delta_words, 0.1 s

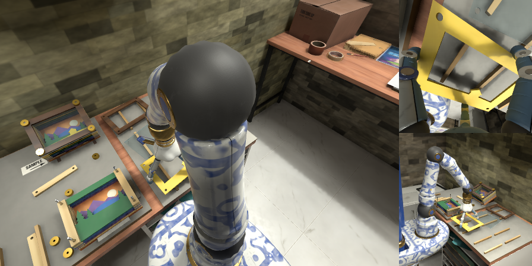R -101 611 358, 0 100 0, 73 0 69, 142, tips 0 -89 142, 80 45 140, -81 45 140. Base. Camera 663, 0 77 64, 100 0 0

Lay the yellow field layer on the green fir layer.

R left 20 up 26 near 12 tipaway 0t500504501i489496505m511496505
